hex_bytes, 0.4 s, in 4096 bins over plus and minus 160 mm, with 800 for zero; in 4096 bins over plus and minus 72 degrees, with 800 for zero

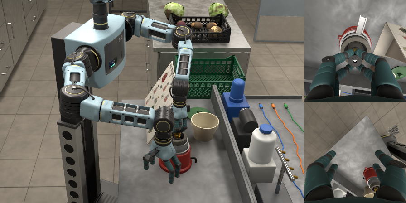R 56 974 1038, 0 100 0, -80 0 59, 90, tips 18 -53 131, 19 53 131, -19 53 131, -19 -53 131. L 141 1088 1433, 0 100 0, -26 0 97, 1, tips 19 7 128, 19 -9 129, -19 -9 129, -19 9 129. Base. Camera 1292, 1 55 84, 100 -2 0

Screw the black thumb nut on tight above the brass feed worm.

8008008008008008003168008008008008008008008008008008008007FB7FE8007FE800826FFF800800800800800800800800800800800800800800800
